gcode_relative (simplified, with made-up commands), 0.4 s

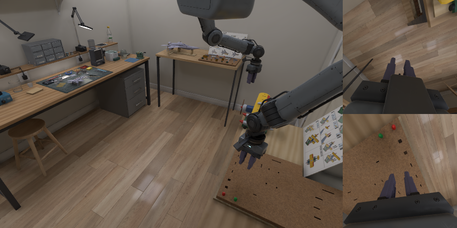R 2 -356 941, 0 0 -100, -33 95 0, 26. L 533 199 990, 0 0 -100, -100 -5 0, 26. Base. Camera -507 -730 1534, 35 76 -55, 91 -41 1

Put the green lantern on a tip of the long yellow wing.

T1 G91 G1 X-69.4 Y-54.4 Z-35.1 A0.0 B0.1 C-20.4 S26.4
